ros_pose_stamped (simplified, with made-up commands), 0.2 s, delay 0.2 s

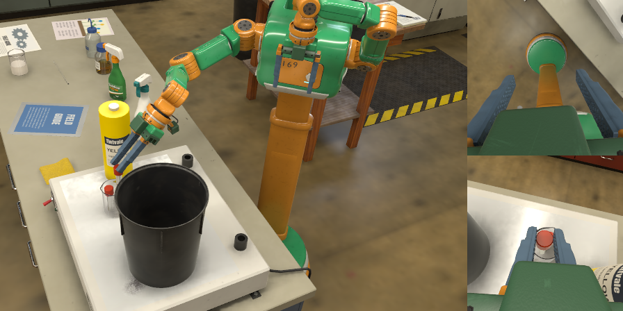R 557 -397 1036, 52 -48 -70, -67 -74 1, 21. L 279 -10 1186, 0 0 -100, 0 -100 0, 80. Camera 1461 18 1904, -76 -11 -64, -21 97 9
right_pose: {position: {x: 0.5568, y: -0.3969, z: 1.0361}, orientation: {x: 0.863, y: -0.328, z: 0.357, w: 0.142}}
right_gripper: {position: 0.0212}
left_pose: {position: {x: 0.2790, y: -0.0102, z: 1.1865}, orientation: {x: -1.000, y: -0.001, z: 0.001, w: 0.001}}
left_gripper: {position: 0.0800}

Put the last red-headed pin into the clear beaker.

right_pose: {position: {x: 0.5557, y: -0.3997, z: 0.9840}, orientation: {x: 0.863, y: -0.328, z: 0.357, w: 0.142}}
right_gripper: {position: 0.0000}
left_pose: {position: {x: 0.2792, y: -0.0097, z: 1.1864}, orientation: {x: -1.000, y: -0.001, z: 0.000, w: 0.000}}
